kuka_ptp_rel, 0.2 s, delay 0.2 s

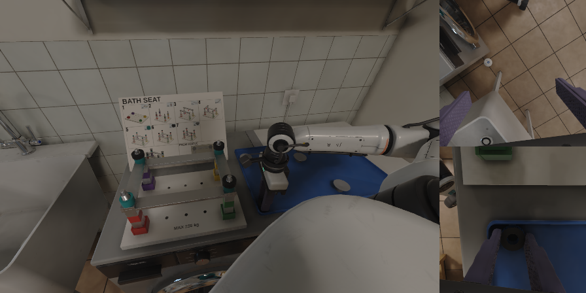R joints 110 104 -125 131 -104 82 -16, 268 -415 25, 1 0 -100, 72 -69 0, 36. L joints 118 52 -90 107 -67 105 -93, 400 240 286, 0 0 -100, -48 88 0, 128. Torso joints 387. Base. Head -46 37. Camera 131 -62 521, 56 -57 -60, -72 -70 0

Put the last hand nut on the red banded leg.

R: PTP_REL {A1 1.60, A2 0.02, A3 5.98, A4 0.82, A5 5.21, A6 6.16, A7 -1.22}
R: GRIP(1.5)
L: PTP_REL {A1 -0.03, A2 -0.04, A3 -0.01, A4 -0.06, A5 -0.02, A6 -0.01, A7 -0.03}
